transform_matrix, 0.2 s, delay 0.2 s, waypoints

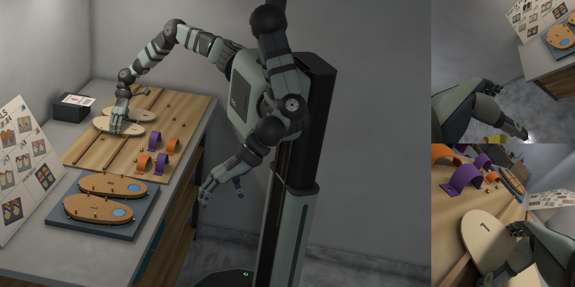R 390 -491 20, -4 6 -100, 53 85 3, 81, tips 13 -19 98, 18 97 99, 3 98 100, -11 98 98. L 327 415 297, -1 -1 -100, -100 -1 1, 81, tips 13 10 103, 18 -89 104, 3 -90 105, -11 -90 102. Base. Camera 765 1451 1051, -32 -82 -48, -94 32 9
right matrix: -0.847 0.530 -0.043 0.390 0.528 0.847 0.064 -0.491 0.070 0.031 -0.997 0.020; gripper: 0.081; thumb: 0.013 -0.019 0.098; index: 0.018 0.097 0.099; middle: 0.003 0.098 0.100; ring: -0.011 0.098 0.098
left matrix: 0.010 -1.000 -0.007 0.327 -1.000 -0.010 -0.010 0.415 0.010 0.007 -1.000 0.297; gripper: 0.081; thumb: 0.013 0.010 0.103; index: 0.018 -0.089 0.104; middle: 0.003 -0.090 0.105; ring: -0.011 -0.090 0.102
base: 0.000 0.000 0.000

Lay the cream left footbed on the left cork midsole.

right matrix: -0.847 0.530 -0.044 0.391 0.527 0.847 0.064 -0.491 0.071 0.031 -0.997 0.022; thumb: 0.013 -0.010 0.102; index: 0.018 0.090 0.102; middle: 0.003 0.094 0.102; ring: -0.010 0.095 0.099
left matrix: 0.010 -1.000 -0.008 0.327 -1.000 -0.010 -0.016 0.416 0.016 0.008 -1.000 0.297
